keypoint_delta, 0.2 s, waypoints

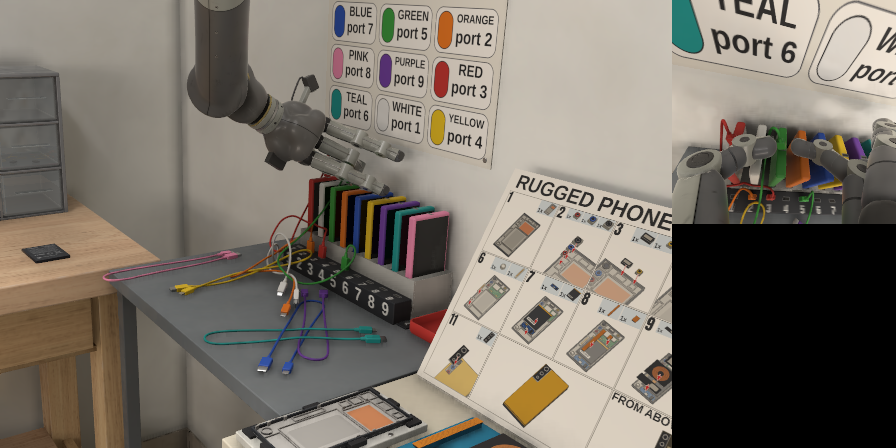R 32 286 1281, 72 55 42, 58 -16 -80, 16, tips 0 -21 158, 30 116 164, 0 19 161, -30 112 167. Base. Camera 473, 1 29 96, 100 -4 0

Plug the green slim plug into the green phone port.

R508490504495507497494510495t500500500i500507494m500500499r500513490 B500500500
